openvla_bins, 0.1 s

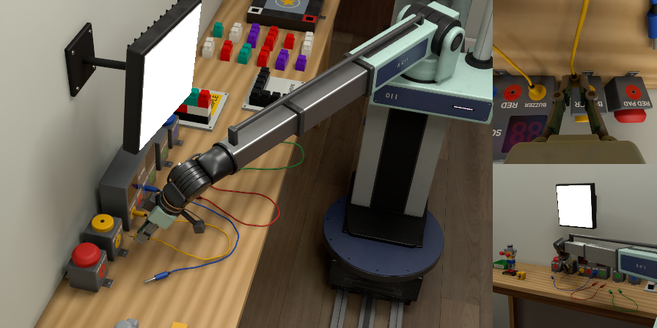R -250 170 1792, -55 59 59, -14 63 -76, 13. Base. Camera 2120, 4 -77 -64

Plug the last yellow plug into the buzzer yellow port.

127 130 125 128 132 131 0 128 128 128
